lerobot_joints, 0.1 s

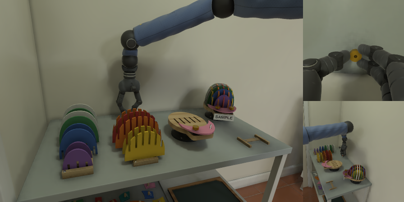R joints 99 21 -123 71 -63 15 83, 943 -179 851, 2 -1 -100, 50 87 0, 12, tips 0 -17 176, 15 17 178, -15 17 178. Torso joints 714. Camera 266 432 1216, 62 -72 -32, -75 -66 5
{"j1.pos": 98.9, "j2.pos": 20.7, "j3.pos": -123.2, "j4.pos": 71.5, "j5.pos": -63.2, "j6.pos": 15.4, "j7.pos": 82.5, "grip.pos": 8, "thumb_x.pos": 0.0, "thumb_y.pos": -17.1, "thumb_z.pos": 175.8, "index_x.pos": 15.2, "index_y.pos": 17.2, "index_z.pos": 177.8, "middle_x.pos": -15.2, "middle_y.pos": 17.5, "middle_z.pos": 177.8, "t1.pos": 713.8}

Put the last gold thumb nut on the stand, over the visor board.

{"j1.pos": 101.2, "j2.pos": 24.2, "j3.pos": -123.4, "j4.pos": 80.3, "j5.pos": -62.8, "j6.pos": 13.2, "j7.pos": 82.7, "grip.pos": 0, "thumb_x.pos": 0.0, "thumb_y.pos": -9.0, "thumb_z.pos": 172.4, "index_x.pos": 15.2, "index_y.pos": 9.5, "index_z.pos": 175.0, "middle_x.pos": -15.2, "middle_y.pos": 10.9, "middle_z.pos": 175.8, "t1.pos": 716.6}
